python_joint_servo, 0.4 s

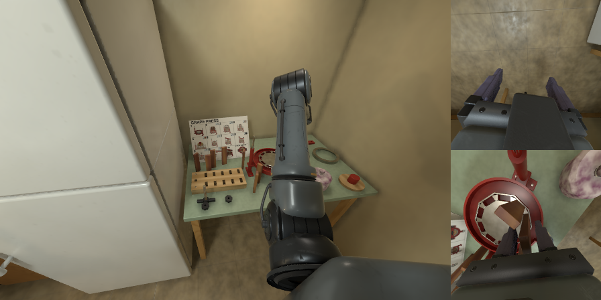R joints 1 127 -120 83 26 38 41, -136 -800 926, -7 -9 -99, -75 66 -1, 38. L joints -11 -3 -8 118 -16 -108 23, 350 160 691, 0 0 -100, 0 -100 0, 94. Torso joints 398. Base. Head -85 37. Camera 167 -87 1466, 6 -80 -60, -100 -8 0
right.servo_j([0.026, 2.225, -2.102, 1.455, 0.456, 0.663, 0.712])
right.gripper.move(0.038)
left.servo_j([-0.198, -0.059, -0.147, 2.057, -0.286, -1.881, 0.406])
left.gripper.move(0.094)
torso.move(0.398)
base.move(0.000, 0.000, 0.000)
head.move(-1.490, 0.646)

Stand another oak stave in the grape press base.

right.servo_j([0.001, 2.314, -2.091, 1.470, 0.470, 0.748, 0.708])
head.move(-1.489, 0.647)
